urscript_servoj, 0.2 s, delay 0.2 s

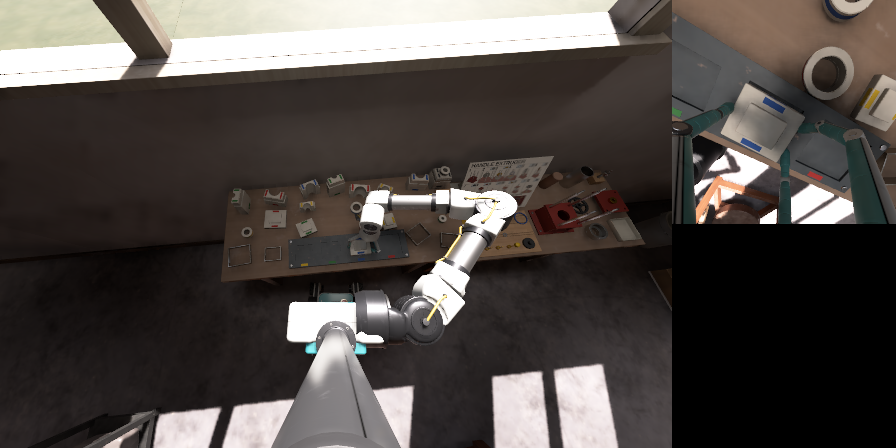R joints 96 45 -116 124 -98 74 -18, 333 -149 46, -5 -7 -100, 11 -99 7, 82, tips 0 -88 197, 22 16 198, -23 15 198. Torso joints 403. Base. Camera 45 -7 1062, 36 1 -93, 1 -100 0
servoj([1.6740, 0.7933, -2.0221, 2.1563, -1.7067, 1.2993, -0.3095])
rq_move(135)
set_thumb([0.000, -0.088, 0.197])
set_index([0.022, 0.016, 0.198])
set_middle([-0.023, 0.015, 0.198])
set_torso([0.403])
set_base([0.000, 0.000, 0.0000])

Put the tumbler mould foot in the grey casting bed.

servoj([1.6574, 0.7953, -2.0261, 2.1439, -1.7201, 1.2823, -0.3278])
rq_move(157)
set_thumb([0.000, -0.064, 0.201])
set_index([0.023, 0.000, 0.196])
set_middle([-0.024, 0.001, 0.196])
